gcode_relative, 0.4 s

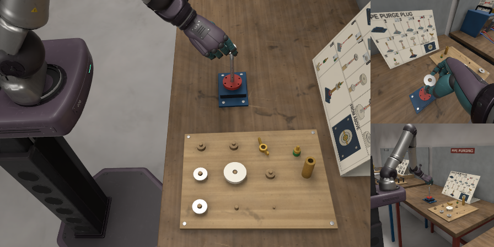R 521 168 1039, 41 31 -86, 61 -80 0, 19, tips 15 24 124, 15 70 125, 6 45 62, -10 43 56, -22 42 51. Base. Camera 519 -558 1689, -13 59 -80, 99 5 -13

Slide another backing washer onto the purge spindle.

G91 G1 X2.1 Y7.1 Z-15.7 A0.0 B0.0 C0.0 S3.5
